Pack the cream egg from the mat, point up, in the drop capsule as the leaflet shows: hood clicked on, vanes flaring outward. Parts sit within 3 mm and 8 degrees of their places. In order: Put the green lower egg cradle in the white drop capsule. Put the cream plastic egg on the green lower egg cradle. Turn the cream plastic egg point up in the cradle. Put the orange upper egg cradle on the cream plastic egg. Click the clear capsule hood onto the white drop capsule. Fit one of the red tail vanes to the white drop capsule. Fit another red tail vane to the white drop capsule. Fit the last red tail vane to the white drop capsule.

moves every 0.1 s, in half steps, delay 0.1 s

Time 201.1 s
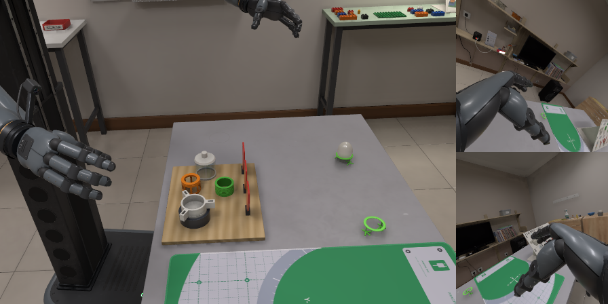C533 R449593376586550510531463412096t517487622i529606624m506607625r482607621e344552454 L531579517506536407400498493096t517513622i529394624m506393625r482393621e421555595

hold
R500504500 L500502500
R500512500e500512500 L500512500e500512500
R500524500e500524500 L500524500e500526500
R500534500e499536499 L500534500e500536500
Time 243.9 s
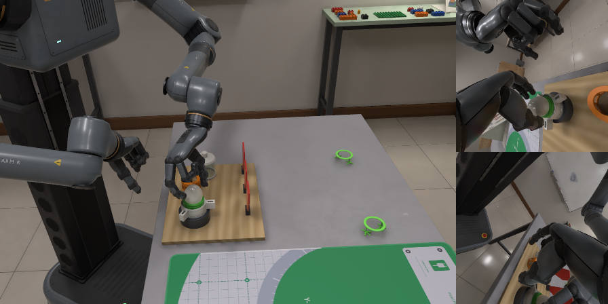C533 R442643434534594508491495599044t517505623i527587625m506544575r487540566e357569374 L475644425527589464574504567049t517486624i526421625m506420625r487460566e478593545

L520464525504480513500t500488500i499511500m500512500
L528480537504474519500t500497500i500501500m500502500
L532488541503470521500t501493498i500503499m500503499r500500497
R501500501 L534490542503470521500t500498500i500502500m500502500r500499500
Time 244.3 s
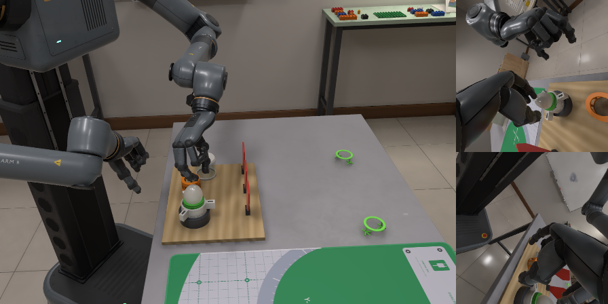C533 R442643434534594508491495599044t517505623i527587625m506544575r487540566e357569374 L480637432522593470562510578028t517475624i526431625m506431625r487460567e478591550

R511500506 L532490541505470520500t500497499m500503499
R524502514 L535492541505470520500t500495499i500504499m500504499r500500498
R539504524 L535494541502470520500t500501500i500501500m500501500r500500501
R554506535 L534494542503470521500t500498500i500501500m500501500r500501500
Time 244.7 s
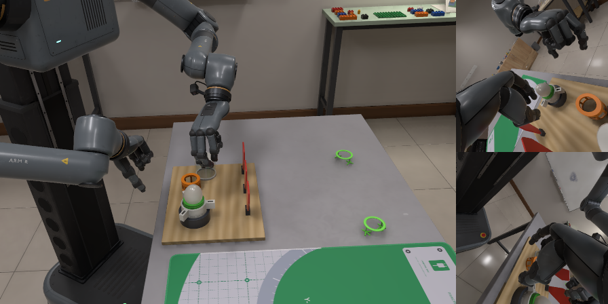C533 R445643436534594508491495599044t517505623i527587625m506544575r487540566e359571374 L487635441514596476541516590019t517470623i525435624m506435624r487459565e476591559

R569506542 L534494542503470521500t500503501i500499501m500499501r500500502
R574508548 L535494541505470520500
R573508547501500499500 L534496542505470520500
R568510544 L534494542505470520500
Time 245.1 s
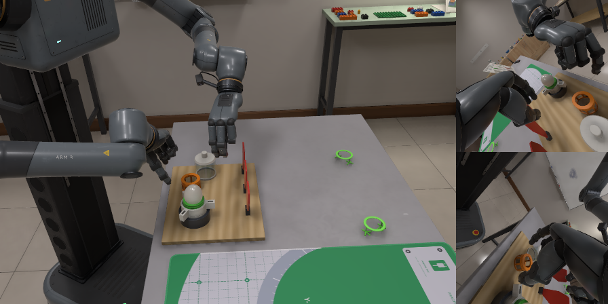C533 R460645446534594508491495599044t517505623i527587625m506544575r487540566e374580377 L494634450503598481517518597021t517472623i525434625m506434625r487460567e473590567

R554512535 L534494542505470520500
R541514527 L534494542503470521500
R524518514 L534496542503470521500
R507518505 L532496541505470520500
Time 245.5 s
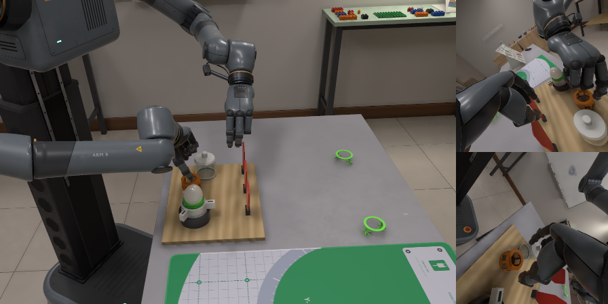C533 R471648453534594508491495599044t517505623i527587625m506544575r487540566e386586382 L501633460492598483492517598022t517473624i525434625m506434625r487459567e471588573

L532496541504472519500
L531498542504472519500
L531500539504472519500
R500500500 L530500538504474519500
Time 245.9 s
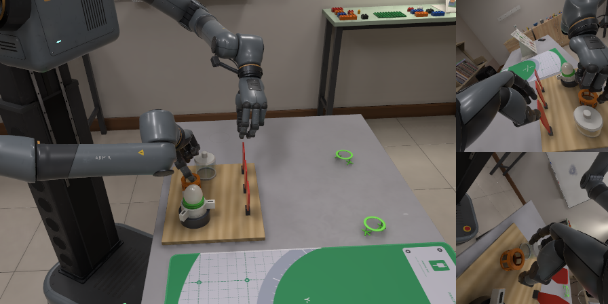C533 R471650453534594508491495599044t517505623i527587625m506544575r487540566e387587383 L507632469481597482469511594022t517473624i525434625m506434625r487459567e468586578

L526500531504478516500
L520504525502482511500
L512506516501488507500
L508506512501492504500
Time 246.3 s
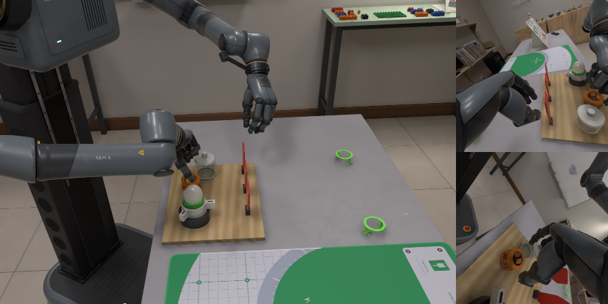C533 R471650453534594508491495599044t517505623i527587625m506544575r487540566e387587383 L512633475474595480454506589022t517473624i525434625m506434625r487459567e466585581

hold
L501502501
hold
hold
R500486500t500502500i500498500
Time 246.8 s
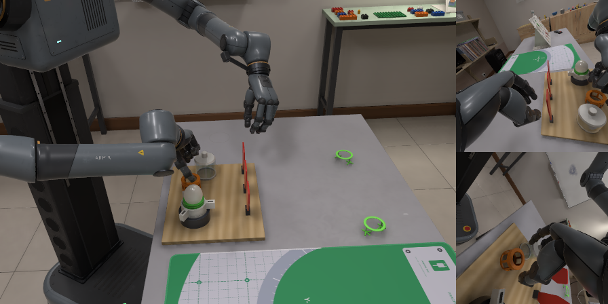C533 R471650453534594508491495599044t517505623i527587625m506544575r487540566e387587383 L513634476473594480452505587022t517473624i525434625m506434625r487459567e466585582

R502470496i500497500
R504452483501502501500t500506500i499493500m500500497r500500497
R506442468504506502500t500499500i500499500m500500501r500500501
R509444442510510505500t500500501i500501500m500500501r500500501
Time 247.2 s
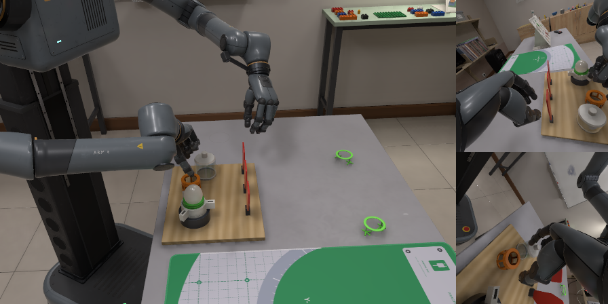C533 R471644451534594508492494599040t517508624i527584625m506544574r487540566e387584381 L513634476473594480452505587022t517473624i525434625m506434625r487459567e466585582

R513456420512512508500t500499500
R514472409514512506500
R515488413514512506500i500501500
R513506428511512506500
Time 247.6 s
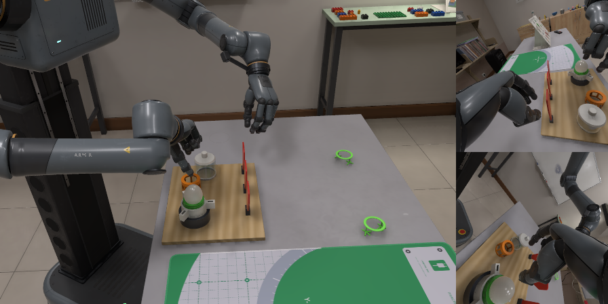C533 R474634436531594513500486599040t517508624i527584625m506544575r487540567e382579377 L513633476473594480452505587022t517473624i525434625m506434625r487459567e466585582

R511518447507510505500
R505524470
R500522489
R499514499500500500500
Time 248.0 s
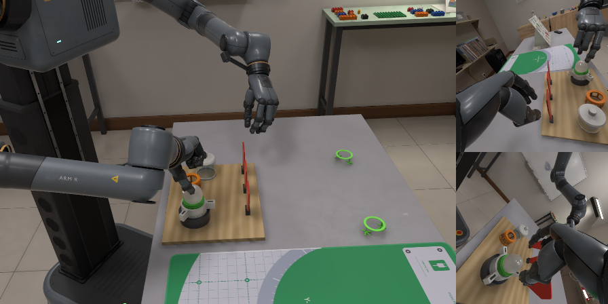C533 R476636425529594517507480598040t517508624i527585625m506544575r487540567e380580377 L513633476473594480452505587022t517473624i525434625m506434625r487459567e466585582

hold
hold
hold
hold
R500512500
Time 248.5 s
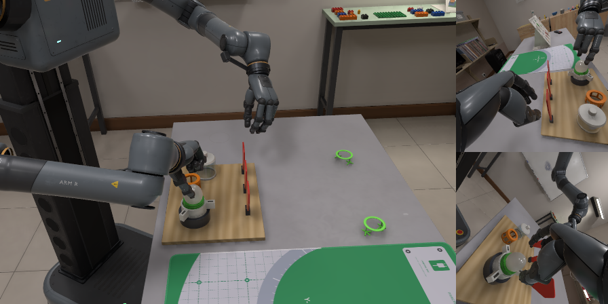C533 R476638424529594517507480598040t517508624i527585625m506544575r487540567e380581378 L513633476473594480452505587022t517473624i525434625m506434625r487459567e466585582

R500524500
R500536500
R500540500t500502500i500497500
R499536501t500504500i500495500
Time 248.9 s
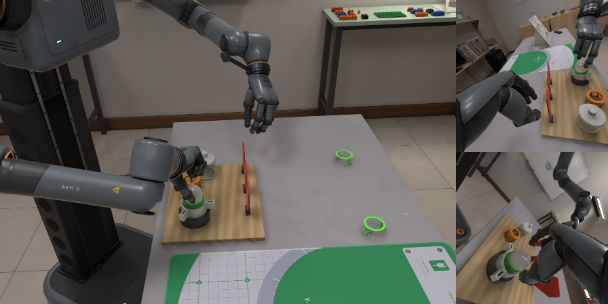C533 R476643424529594517507480598040t517508624i527585625m506544575r487540567e381583379 L513633476473594480452505587022t517473624i525434625m506434625r487459567e466585582

R500524500
R500512500t500499500i500499500
Rt500504500i500495500m500500498r500500499
Rt500507500i499493500m500500497r500500497
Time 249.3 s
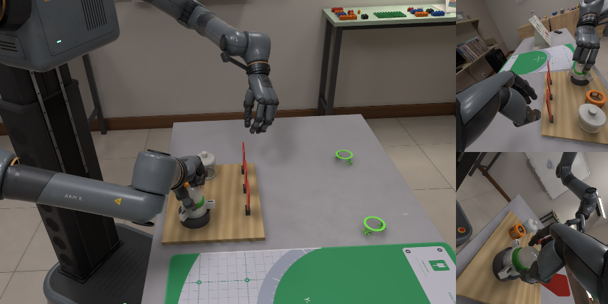C533 R476648424529594517507480598035t517511624i527581625m506544575r487540567e381585381 L513633476473594480452505587022t517473624i525434625m506434625r487459567e466585582

Rt500507500m500500497
Rt500508499i499493499m500500497r500500497
Rt500508499i499492499m500500497r500500497
Rm500500497r500500497
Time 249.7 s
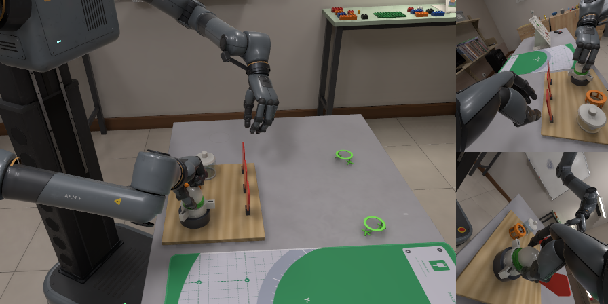C533 R476649424529594517507480598026t517517624i526574625m506544572r487540564e381585381 L513633476473594480452505587022t517473624i525434625m506434625r487459567e466585582

Ri499492499m500500497r500500497
Rt501508499m500500497r500500497
Rt502508499m500500497
Rm500500497r500501497
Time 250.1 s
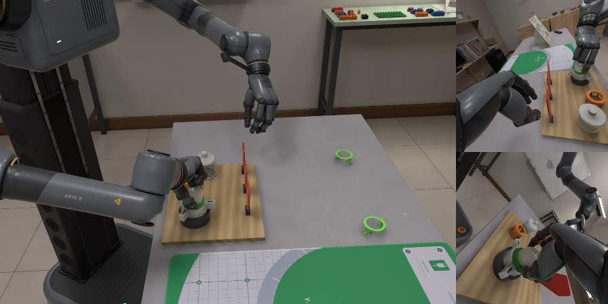C533 R476649424529594517507480598025t516518623i526573625m506544568r487540561e381585381 L513633476473594480452505587022t517473624i525434625m506434625r487459567e466585582

hold
Rm500501498
Rt501507499m500501498r500501499
R499498501499500499500
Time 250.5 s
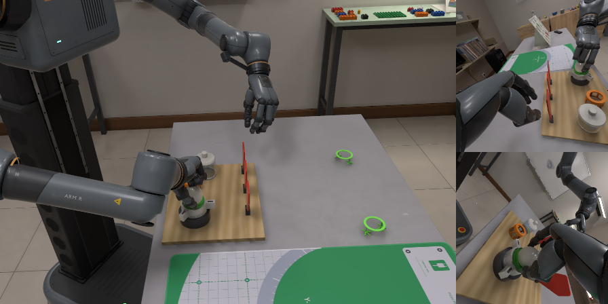C533 R476649424529594517507480598025t517518623i526573625m506545564r487541557e381585381 L513633476473594480452505587022t517473624i525434625m506434625r487459567e466585582

R499494501493500495500
R497494503488500492500
R496494504483500488500
R496496504479500486500
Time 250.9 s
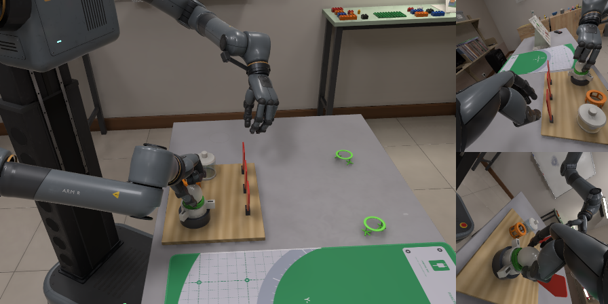C533 R476648424533594511506486599025t516518623i526573625m506545563r487542557e380584380 L513633476473594480452505587022t517473624i525434625m506434625r487459567e466585582

R497498503479500486500
R499500501486500491500
R499500501
R499500501499500499500
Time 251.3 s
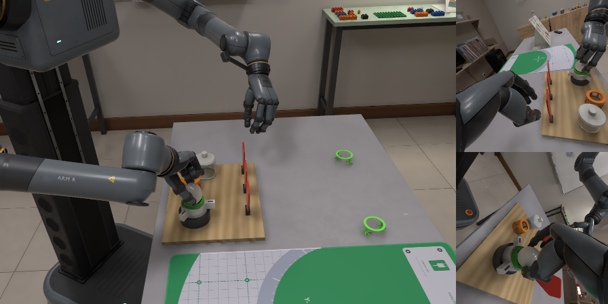C533 R475647425541591500506497600025t516518623i526573625m506545563r487542557e377581378 L513633476473594480452505587022t517473624i525434625m506434625r487459567e466585582

hold
hold
hold
R501500499506500497500
R501500499509500495500
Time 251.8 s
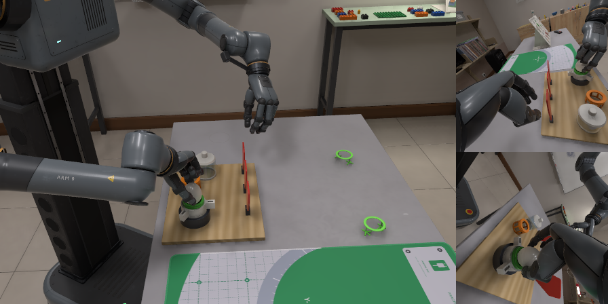C533 R475647425541591500506498600025t516518623i526573625m506545563r487542557e377581378 L513633476473594480452505587022t517473624i525434625m506434625r487459567e466585582

R499502499
R500504500503500497500
R500504500
R500504500
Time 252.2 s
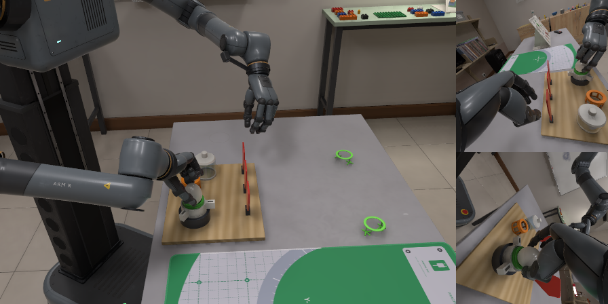C533 R476648425544590504506493600025t516518623i526573625m506545563r487542557e375583379 L513633476473594480452505587022t517473624i525434625m506434625r487459567e466585582

hold
hold
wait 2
R500502500
R501504499
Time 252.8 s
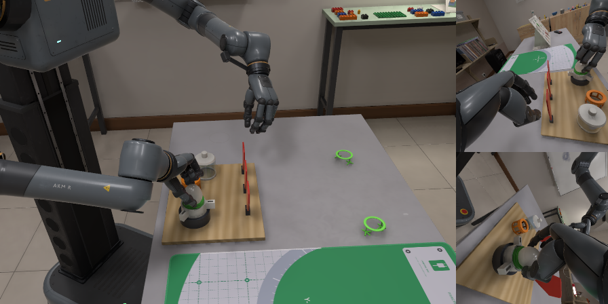C533 R476648425544590504506493600025t516518623i526573625m506545563r487542557e375583379 L513633476473594480452505587022t517473624i525434625m506434625r487459567e466585582

hold
Rt502505500i500494499m500500501
R500502500t501502500i500498500m500500501
Rt500499500i500501500m500500499
Rt500499500i500501500m500500499
